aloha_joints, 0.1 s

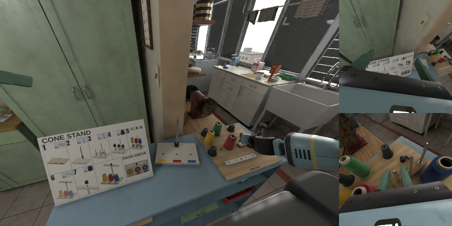R joints 103 86 -126 103 7 -42 -75, 460 -613 88, 70 -43 -57, -53 -85 0, 27. L joints 16 130 28 124 -69 36 31, 436 233 533, 78 -34 -53, -43 -90 -5, 110. Torso joints 498. Base. Head -17 34. Camera 124 -26 601, 79 -24 -56, -29 -96 0
[0.274, 2.267, 0.489, 2.166, -1.210, 0.626, 0.539, 1.00, 1.793, 1.505, -2.193, 1.805, 0.120, -0.736, -1.311, 0.25, 0.498, 0.000, 0.000, 0.000, -0.299, 0.600]

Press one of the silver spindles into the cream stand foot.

[0.275, 2.266, 0.489, 2.166, -1.210, 0.626, 0.539, 1.00, 1.766, 1.484, -2.199, 1.786, 0.086, -0.731, -1.260, 0.25, 0.498, 0.000, 0.000, 0.000, -0.297, 0.600]
